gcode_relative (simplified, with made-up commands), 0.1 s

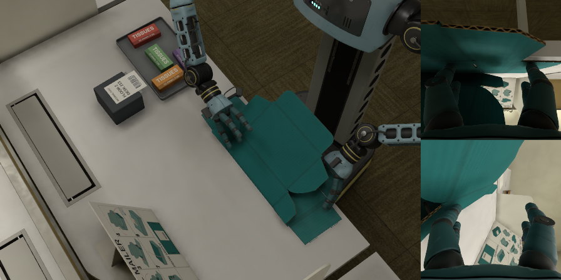R 455 -31 852, 21 92 -32, 5 31 95, 107, tips 16 -58 134, 19 66 131, -19 66 131, -19 -66 131. L 404 222 778, 78 -18 -60, 23 97 0, 112, tips 19 67 131, 19 -66 131, -19 -66 131, -19 66 131. Base. Camera 1099 489 2316, -35 -34 -87, -68 73 -2

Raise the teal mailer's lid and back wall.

T1 G91 G1 X0.0 Y0.0 Z0.0 A0.0 B0.0 C0.0 S111.6
T1 M100 (thumb) 1.0 -1.2 -0.1
